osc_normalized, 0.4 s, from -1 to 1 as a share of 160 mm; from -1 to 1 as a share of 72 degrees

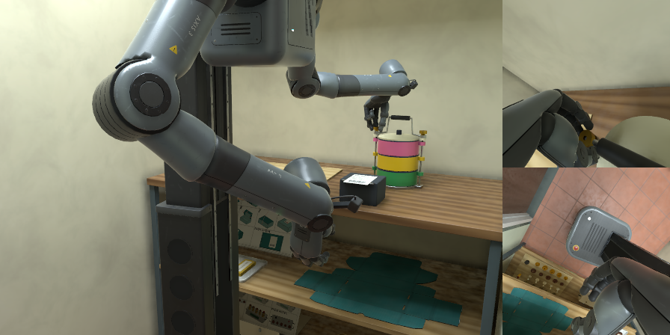R 190 -6 886, 14 92 -36, -29 -31 -91, 35, tips 17 21 124, 26 72 125, 6 73 124, -15 73 121. L 223 768 1047, 1 -1 -100, 59 -80 1, 25, tips 17 -26 123, 25 -68 125, 6 -68 124, -13 -41 59. Base. Camera 356 -883 1244, -35 91 -21, 93 36 -1

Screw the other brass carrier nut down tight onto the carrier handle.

[0.000, 0.000, 0.000, 0.000, 0.000, 0.000, 0.28, 0.000, 0.000, 0.000, 0.000, 0.000, 0.000, 0.000, 0.000, 0.000, 0.000, 0.000, 0.000, -0.003, 0.004, 0.009, -0.004, 0.006, 0.224, 0.44, 0.000, 0.012, 0.000, 0.000, 0.000, 0.000, 0.000, 0.000, 0.000, 0.002, 0.002, 0.027, 0.000, 0.000, -0.001]
